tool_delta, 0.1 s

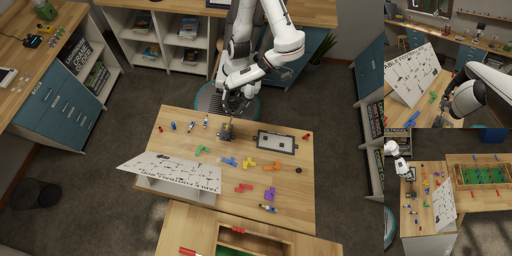R 134 660 369, -8 91 -42, -99 -3 14, 9, tips 23 45 177, 22 86 178, 10 64 89, -14 61 80, -31 59 72. Base. Camera 958, -5 91 40, 100 6 0

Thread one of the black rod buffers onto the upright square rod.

R495499509500500500491t500506499i500494498m500500501r500501500l501500500 B500500500
